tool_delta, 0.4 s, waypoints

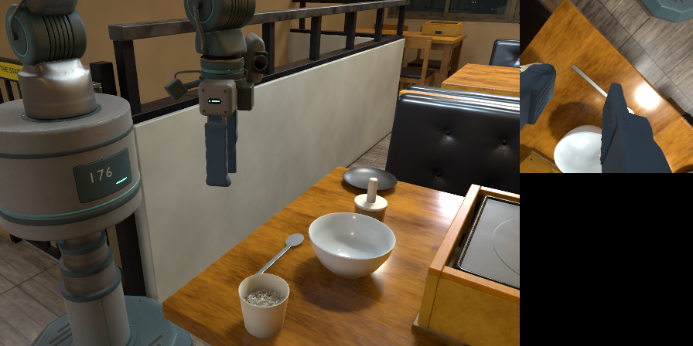R -56 271 621, 0 100 1, 12 -1 99, 49. Camera 467, 0 41 91, 100 0 0

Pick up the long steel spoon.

R486503530500500468483
